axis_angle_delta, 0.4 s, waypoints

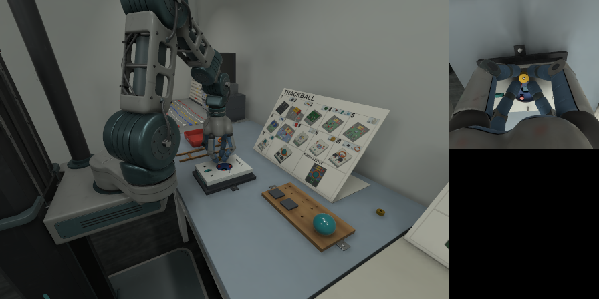R 381 46 864, 0 0 -100, 64 -76 0, 25, tips 0 -22 158, 21 0 158, 0 22 158, -21 0 158. Base. Camera 122 -572 1224, 37 81 -45, 90 -43 -2

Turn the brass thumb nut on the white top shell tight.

position: 0.0 0.0 0.0; rotation: 0.00 0.00 1.00 51.5; gripper: 2.4; thumb: 0.0 0.0 0.0; index: -0.1 0.0 0.0; middle: 0.0 -0.1 0.0; ring: 0.0 0.0 0.0
base: 0.0 0.0 0.0
